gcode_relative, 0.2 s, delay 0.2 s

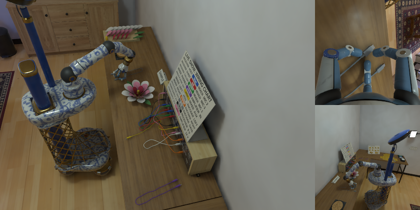R 470 155 15, -56 0 -83, -42 87 28, 28, tips 0 -22 132, 19 11 133, -19 11 133. Base. Camera -114 -1359 1430, 38 56 -74, 86 -52 5

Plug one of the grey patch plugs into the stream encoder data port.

G91 G1 X0.4 Y0.4 Z-4.6 A0.0 B0.0 C0.0 S27.9
